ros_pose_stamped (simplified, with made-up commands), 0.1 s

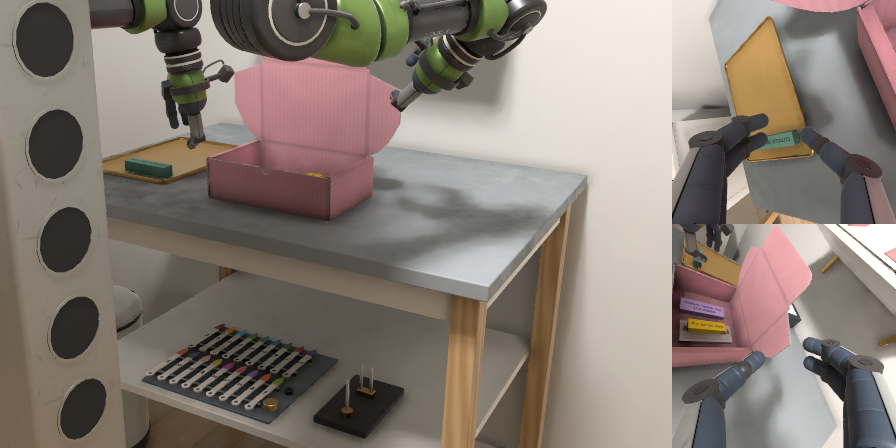R 493 -203 976, 64 69 -35, 66 -26 70, 41, tips 0 -30 145, 12 29 147, -12 29 147. L 467 207 851, 44 42 -79, -36 -73 -58, 34, tips 0 26 145, 12 -25 147, -12 -25 146. Base. Camera -609 -677 1170, 83 45 -34, 48 -88 2
right_pose: {position: {x: 0.4933, y: -0.2034, z: 0.9760}, orientation: {x: 0.552, y: 0.607, z: 0.571, w: 0.006}}
right_gripper: {position: 0.0415}
right_thumb: {thumb_x: 0.0000, thumb_y: -0.0298, thumb_z: 0.1454}
right_index: {index_x: 0.0115, index_y: 0.0287, index_z: 0.1468}
right_middle: {middle_x: -0.0115, middle_y: 0.0288, middle_z: 0.1466}
left_pose: {position: {x: 0.4670, y: 0.2071, z: 0.8514}, orientation: {x: -0.914, y: 0.247, z: -0.168, w: 0.274}}
left_gripper: {position: 0.0342}
left_thumb: {thumb_x: 0.0000, thumb_y: 0.0261, thumb_z: 0.1451}
left_index: {index_x: 0.0115, index_y: -0.0252, index_z: 0.1468}
left_middle: {middle_x: -0.0115, middle_y: -0.0251, middle_z: 0.1464}
base: {forward: 0.0000, left: 0.0000, turn_left: 0.000}

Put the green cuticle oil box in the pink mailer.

right_pose: {position: {x: 0.4931, y: -0.2037, z: 0.9761}, orientation: {x: 0.552, y: 0.607, z: 0.572, w: 0.007}}
right_gripper: {position: 0.0417}
right_thumb: {thumb_x: 0.0000, thumb_y: -0.0299, thumb_z: 0.1454}
right_index: {index_x: 0.0115, index_y: 0.0291, index_z: 0.1469}
right_middle: {middle_x: -0.0115, middle_y: 0.0286, middle_z: 0.1467}
left_pose: {position: {x: 0.4637, y: 0.2265, z: 0.8497}, orientation: {x: -0.965, y: 0.030, z: -0.150, w: 0.215}}
left_gripper: {position: 0.0339}
left_thumb: {thumb_x: 0.0000, thumb_y: 0.0259, thumb_z: 0.1451}
left_index: {index_x: 0.0115, index_y: -0.0258, index_z: 0.1469}
left_middle: {middle_x: -0.0115, middle_y: -0.0249, middle_z: 0.1463}
